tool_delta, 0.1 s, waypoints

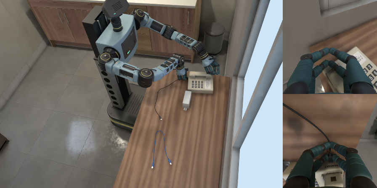R 131 1404 1165, 18 98 5, 20 -9 98, 0, tips 19 -4 129, 19 5 130, -19 12 131, -19 -10 131. L 352 1334 1126, 51 70 -50, -70 0 -72, 0, tips 19 5 130, 19 -8 130, -19 -9 131, -19 3 128. Base. Camera 1422, -10 80 59, 99 13 0

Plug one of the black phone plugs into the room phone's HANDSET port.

R493499504500500501500t500521487i500467476m500463476r500536475 L492500506500499500500t500498499i500505499m500505498r500502501 B500500500
